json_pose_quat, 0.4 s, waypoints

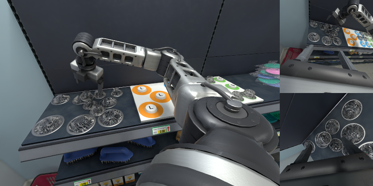R 533 -347 1113, 41 -15 -90, -89 -30 -36, 98. L 374 -5 1247, 38 -73 -57, -84 -53 12, 83. Base. Head -58 33. Camera 88 -75 1374, 45 -71 -54, -85 -53 0
{"right": {"position": [0.533, -0.347, 1.113], "rotation": [0.066, -0.775, 0.589, -0.217], "gripper": 0.098}, "left": {"position": [0.374, -0.005, 1.247], "rotation": [0.270, 0.788, -0.404, 0.378], "gripper": 0.083}, "base": [0.000, 0.000, 0.000], "head": [-1.011, 0.576]}

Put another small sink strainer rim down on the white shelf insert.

{"right": {"position": [0.544, -0.339, 1.114], "rotation": [0.066, -0.775, 0.589, -0.221]}}
